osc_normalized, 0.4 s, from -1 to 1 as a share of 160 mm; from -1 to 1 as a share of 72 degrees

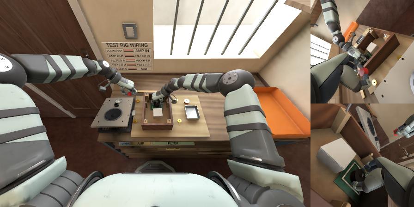R 535 -9 45, 1 1 -100, 0 100 1, 21, tips 13 15 104, 13 61 105, 6 37 60, -9 34 54. L 519 149 164, 0 1 -100, -1 100 1, 9, tips 14 -23 91, 15 -53 92, 6 -37 55, -8 -35 49. Base. Head 0 55. Camera 128 1 636, 57 0 -82, 0 -100 0

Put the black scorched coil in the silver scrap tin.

[-0.001, -0.003, 0.113, 0.000, 0.000, 0.000, 0.86, 0.001, 0.029, -0.002, 0.001, -0.019, -0.003, 0.000, 0.001, -0.020, 0.000, 0.000, -0.015, 0.000, 0.000, 0.000, 0.000, 0.000, 0.000, 1.00, 0.000, 0.000, 0.000, 0.000, 0.000, 0.000, 0.000, 0.000, 0.000, 0.000, 0.000, 0.000, 0.000, 0.000, 0.000, 0.000, 0.000]
